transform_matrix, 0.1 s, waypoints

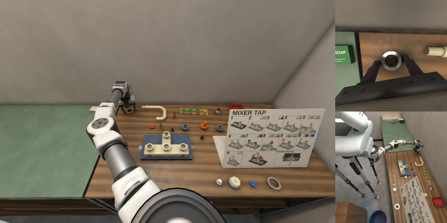R 837 414 817, 16 7 -98, 44 -90 0, 68. Base. Head 11 45. Camera 250 16 1446, 70 14 -70, 20 -98 0
matrix: 0.883 0.443 0.158 0.837 0.437 -0.897 0.075 0.414 0.175 0.003 -0.985 0.817; gripper: 0.068
base: 0.000 0.000 0.000
head: 0.197 0.779

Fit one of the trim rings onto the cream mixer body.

matrix: 0.883 0.442 0.155 0.837 0.436 -0.897 0.074 0.414 0.172 0.002 -0.985 0.815; gripper: 0.028
head: 0.200 0.778
